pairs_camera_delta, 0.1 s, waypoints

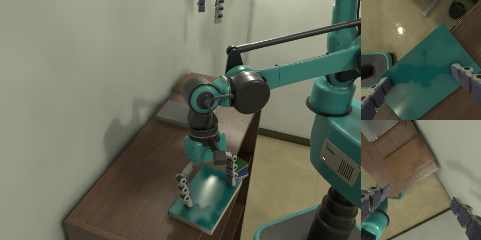R 100 -357 1183, 0 82 58, -38 -53 76, 116. L 71 179 819, 11 91 41, -85 30 -43, 116. Camera 639, 0 -82 -58

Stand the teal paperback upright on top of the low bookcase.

R: position x=+0 y=+1 z=+0 rotation rx=+0.1 ry=+0.0 rz=+0.0 | L: position x=+2 y=-5 z=-7 rotation rx=+0.0 ry=+0.0 rz=-0.3
